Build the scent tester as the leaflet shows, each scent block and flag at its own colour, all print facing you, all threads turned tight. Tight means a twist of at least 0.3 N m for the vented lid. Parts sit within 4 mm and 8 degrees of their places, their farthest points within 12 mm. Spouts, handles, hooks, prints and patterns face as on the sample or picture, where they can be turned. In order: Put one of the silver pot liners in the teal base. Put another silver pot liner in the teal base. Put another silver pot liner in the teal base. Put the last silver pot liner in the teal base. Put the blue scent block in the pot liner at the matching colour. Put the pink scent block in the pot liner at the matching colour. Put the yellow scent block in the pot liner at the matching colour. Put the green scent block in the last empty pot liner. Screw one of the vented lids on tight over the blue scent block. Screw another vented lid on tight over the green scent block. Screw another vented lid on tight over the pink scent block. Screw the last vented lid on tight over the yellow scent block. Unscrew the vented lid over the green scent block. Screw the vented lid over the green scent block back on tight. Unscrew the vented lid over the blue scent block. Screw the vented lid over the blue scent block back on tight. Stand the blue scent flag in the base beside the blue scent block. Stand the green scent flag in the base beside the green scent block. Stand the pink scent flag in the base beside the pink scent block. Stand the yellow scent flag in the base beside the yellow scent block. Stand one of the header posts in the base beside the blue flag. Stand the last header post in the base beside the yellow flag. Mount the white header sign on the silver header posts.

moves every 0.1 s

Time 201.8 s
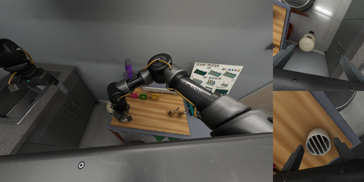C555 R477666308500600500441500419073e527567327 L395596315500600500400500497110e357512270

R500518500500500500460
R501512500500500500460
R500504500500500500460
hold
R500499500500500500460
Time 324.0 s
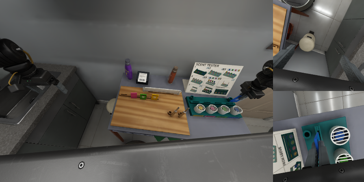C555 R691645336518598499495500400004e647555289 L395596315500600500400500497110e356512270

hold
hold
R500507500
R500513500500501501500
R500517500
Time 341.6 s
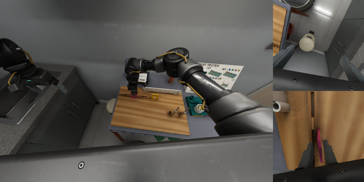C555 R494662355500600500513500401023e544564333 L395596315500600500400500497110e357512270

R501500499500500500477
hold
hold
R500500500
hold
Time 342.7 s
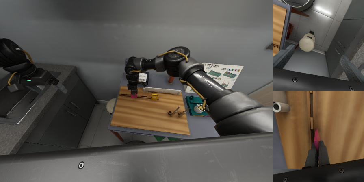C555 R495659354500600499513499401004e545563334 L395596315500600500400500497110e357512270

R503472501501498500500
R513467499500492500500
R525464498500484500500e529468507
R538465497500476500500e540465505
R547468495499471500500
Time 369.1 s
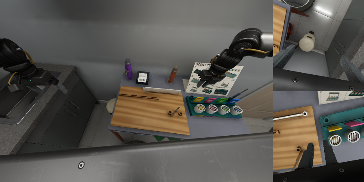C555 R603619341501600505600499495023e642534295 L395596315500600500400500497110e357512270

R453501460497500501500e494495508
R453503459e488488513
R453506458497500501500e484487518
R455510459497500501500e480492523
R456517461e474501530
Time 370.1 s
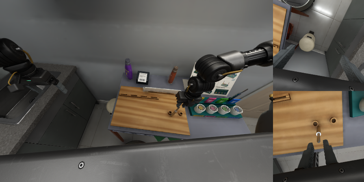C555 R569630312500600500600500495023e623534315 L395596315500600500400500497110e357512270

hold
hold
hold
R500512501
R500524501
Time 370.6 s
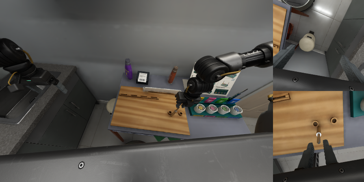C555 R569633313500600500600500495023e623535316 L395596315500600500400500497110e357512270

R501533500499500500500
R501534501e495525506
R501531500
R500523500
R500513499
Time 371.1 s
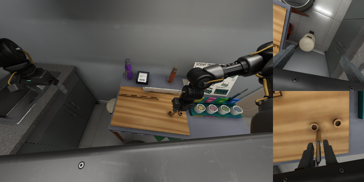C555 R569648313500600499600500495023e621547318 L395596315500600500400500497110e357512270

hold
hold
R500499499500500500477
R500500500
hold
hold
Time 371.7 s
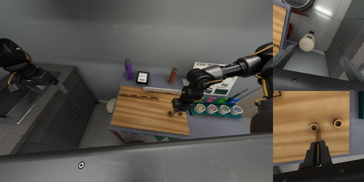C555 R569649313500600500600500495009e621548318 L395596315500600500400500497110e357512270

hold
hold
R500498500
R500492500
R500484500
R500478500
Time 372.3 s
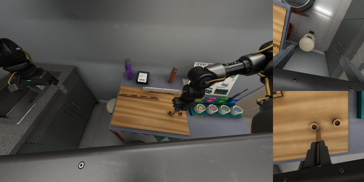C555 R569644313500600500600500495008e621546318 L395596315500600500400500497110e357512270

R501475501
R507471505
R515468512
R525468521
R533471528e526479471
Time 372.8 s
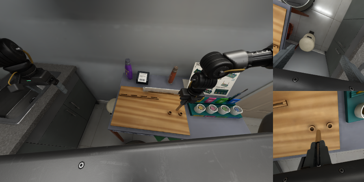C555 R576629319500600499600500495008e629535311 L395596315500600500400500497110e357512270

R538477532
R540482535
R540487536
R541490537501500499500
R542494536
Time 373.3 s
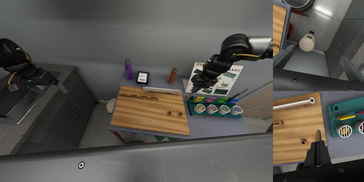C555 R596622337500600500600500495008e638532299 L395596315500600500400500497110e357512270

R544499533e505501494
R545506530e503502497
R544512525e502505499
R534515517
R522515510
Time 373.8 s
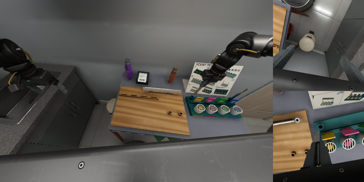C555 R616626349500600500600500495008e639534298 L395596315500600500400500497110e356512270

R510510504
hold
hold
hold
hold
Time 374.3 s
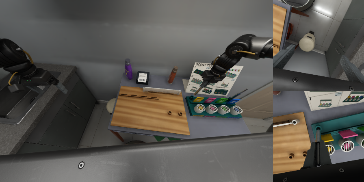C555 R618628350500600500600500495008e640535298 L395596315500600500400500497110e357512271

R500507501
R500515501
R500519500
R500518500
R500516500e501512501
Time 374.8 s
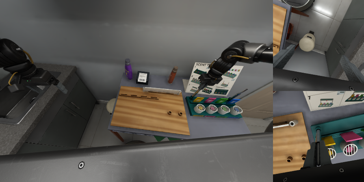C555 R618636350500600500600500495008e639539300 L395596315500600500400500497110e356512270

R500514500e501514501
R500513500e499510502
R500515500
R500517500
R500518500
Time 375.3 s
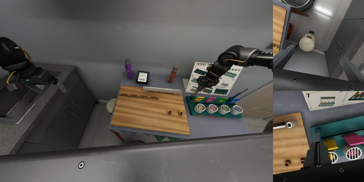C555 R618641351501600500600499495008e639543301 L395595316500600500400500497110e357511271

R500514500
hold
hold
hold
R500506500
R501508500
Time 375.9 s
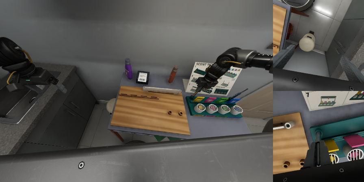C555 R618643351501600500600499495008e639544302 L395595316500600500400500497110e357511271

R501511500
R501513500
R501514500
hold
hold
R501507500
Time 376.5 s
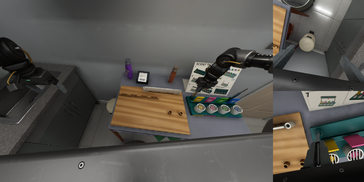C554 R618643351501600500600499494008e639544303 L395595316500600500400500497110e357512271

R501502500500500501512
R501501500
hold
R500501500
R499498500
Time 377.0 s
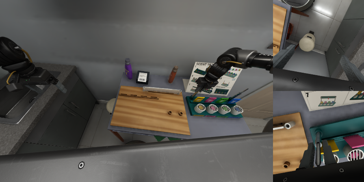C555 R618643350500600500600500494020e639544301 L395595315500600500400500497110e357511270

R499486500
R500474500
R500465500
R499462499499499500500
R496464501499497500500
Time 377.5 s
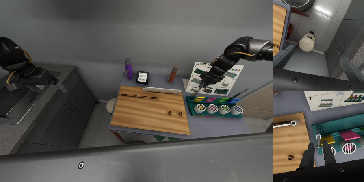C555 R617628350500600500600500495020e640538299 L395595315500600500400500497110e357511270

R490469503500493500504
R478477507500484500500e490484510
R466484510500475500500e482484519
R455497514500468500500
R449509515500465500500
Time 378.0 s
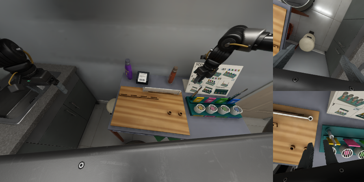C555 R602622355500600500594500533024e634532305 L395596315500600500400500497110e356512271

R446520516500465500500
R448528516500467500500
R451533515500468500500
R453535514500468500500
R454537514500468500500e459516528
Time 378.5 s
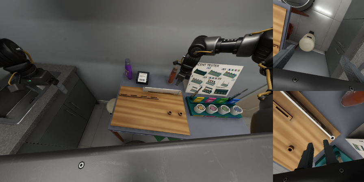C555 R577637363500600499560500580024e615538321 L395596315500600500400500497110e356512270

R455538514501468500500e456518526
R457539513501468500500
R461538511501470501500
R469533509500476501500
R480524506500485500500
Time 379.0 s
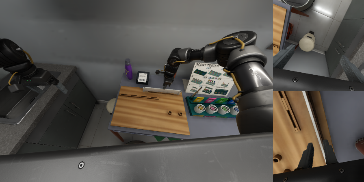C555 R558655368500600499515500599024e594548332 L395596315500600500400500497110e357512270

R491513503501493500500
hold
hold
hold
hold
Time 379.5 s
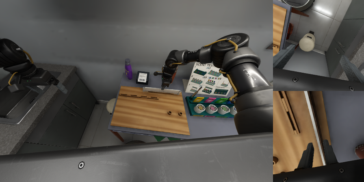C555 R556657369500600500511500599024e590551333 L395596315500600500400500497110e356512271

R500508500
R500516500
R501523500
R501524501e497525500
R500522499
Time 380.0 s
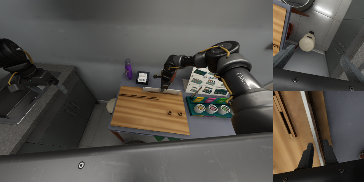C555 R556667369500600500511500599024e589557333 L395596315500600500400500497110e357512270

R500515499500501500476
R500507501
R500503500500500500500
hold
hold
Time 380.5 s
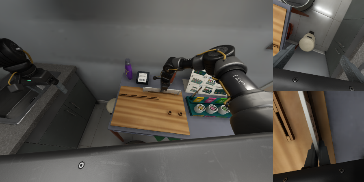C555 R556669369500600500512500599005e588561333 L395596315500600500400500497110e357512270

hold
R500499500
R500492500
R501483500
R501475500
R502471498500502500500
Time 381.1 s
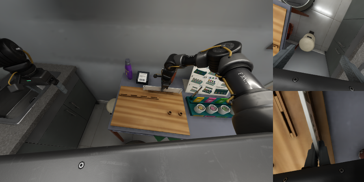C555 R556662369500600500512500599005e590557333 L395596315500600500400500497110e357512270

R509465492499511500500
R518459485499520501500
R527457480500529501500
R534457477500534500500
R539460476499537500500
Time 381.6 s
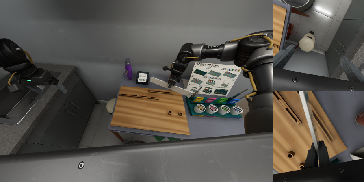C555 R568642360500600501553500585005e607545327 L395596315500600500400500497110e356512270

R541462476499539500500
R543465478499541500500e543481469
R544467480499541500500e540481467
R547470481499541500500e534479467
R549472483499541499500e533482465
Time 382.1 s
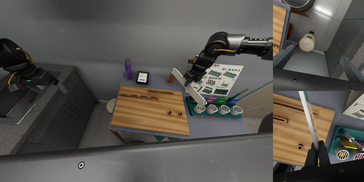C555 R591625350499600500596500528005e629536310 L395596315500600500400500497110e357512270

R550473485500541500500e529483465
R549477486500540500500e526488466
R548480489500540500500e523493468
R548483490499541499500e520500472
R548485493499542499500e516497475
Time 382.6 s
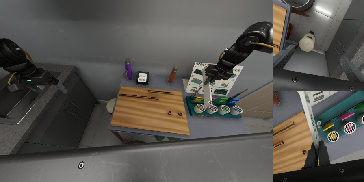C555 R616614344500600500591500458005e642531293 L395596315500600500400500497110e357512270

R547489494500541500500e512497479
R546492496500541500500
R546496496500541499500
R545500497500541499500
R545505498500540499500
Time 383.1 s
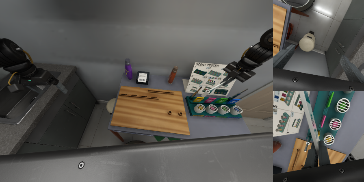C555 R639612342500600500539500408005e648532284 L395596315500600500400500497110e356512270

R546511499500539500500
R545517498500536500500
R535520498500525499500
R523519498500514499500
R510511499
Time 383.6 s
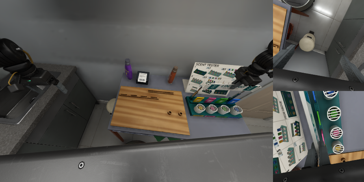C555 R656621341500600500494500400005e649538283 L395596315500600500400500497110e356512270

hold
R499499500
hold
hold
R500498500
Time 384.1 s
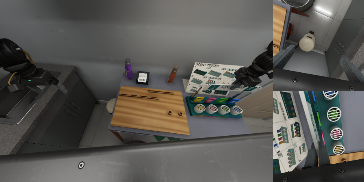C555 R657621341500600500494500400005e650538283 L395596315500600500400500497110e357512270

R500496501
R500496507e495493508
R500498513
R500500517
R500502517
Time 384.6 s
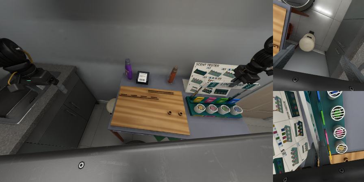C555 R657620346500600500495500400005e647536287 L395596315500600500400500497110e357512270

R500505511
R501507504
R501508499
R500508499
R499510499
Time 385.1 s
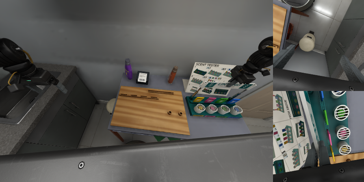C555 R657624348500600500495500400005e645537291 L395596315500600500400500497110e356512271

R499513500
R500515500
R500516500
R500516499
R500516500
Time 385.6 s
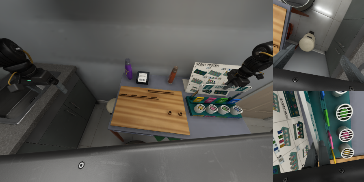C555 R657631348500600500495500400005e645541292 L395596315500600500400500497110e357512270

R500517499
R500516500
R500516500
R500515500
R501510500
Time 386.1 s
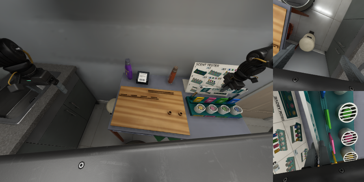C555 R657638348500600500494500400005e645544293 L395596315500600500400500497110e357512271

hold
hold
hold
R500509500
R500512500
R500515500e500511501
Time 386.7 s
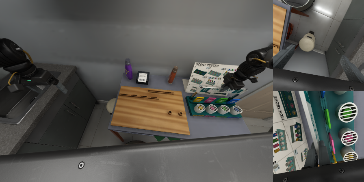C554 R657638349500600501494501400005e645545294 L395596316500600500400500497110e357512271

R501517500e501512501
R501518500
hold
hold
hold
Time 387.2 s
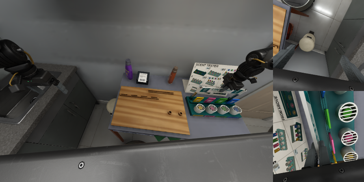C554 R658639349500600501494501400005e646547294 L395597316500600500400500497110e358512272

R501510501 L503499504
R501503501499500500516
R501501500
hold
hold
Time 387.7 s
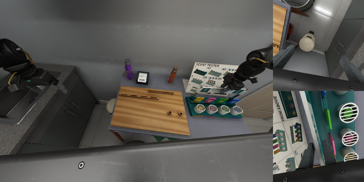C555 R657639347500600500494500400021e645546292 L395596315500600500400500497110e356512270

R499495499 L499500498
R499486499
R500476500
R500468500
R497465498499500500540
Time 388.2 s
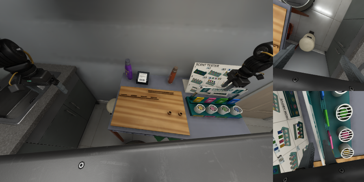C555 R657629347500600500494500400021e646543290 L395596315500600500400500497110e356512270

R490466492499500500540
R483472486500500500540
R475480479500500500540e511490476
R469487474500500500540e511493475
R471492475499500500540e509496479
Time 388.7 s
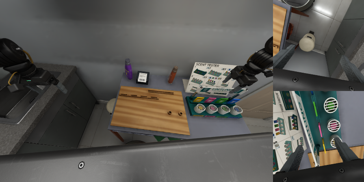C555 R646617339501600500494500400082e650537281 L395596315500600500400500497110e357512270

R478495481499500501535e506499486
R488498491e502499495
Re500498499
R500501500500500500500
hold
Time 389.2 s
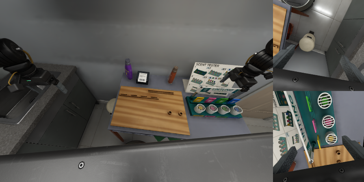C555 R642616335500600500494500400110e652536277 L395596315500600500400500497110e357512270

hold
hold
hold
hold
hold
hold
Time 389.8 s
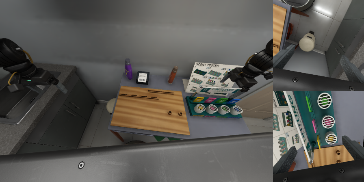C555 R642616335500600500494500400110e652536277 L395596315500600500400500497110e357512270

hold
hold
hold
hold
hold
